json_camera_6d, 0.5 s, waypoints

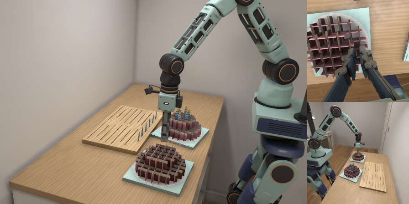R 44 128 1147, -7 92 38, 20 -36 91, 10. Base. Camera 669, 6 -92 -37
{"arm": {"position": [0.044, 0.128, 1.147], "rotation": [-0.977, -0.139, 0.160, 0.200, -0.360, 0.911], "gripper": 0.010}, "base": [0.000, 0.000, 0.000]}

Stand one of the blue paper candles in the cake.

{"arm": {"position": [-0.002, 0.097, 1.194], "rotation": [-0.920, 0.091, -0.382, -0.387, -0.376, 0.842], "gripper": 0.010}, "base": [0.000, 0.000, 0.000]}
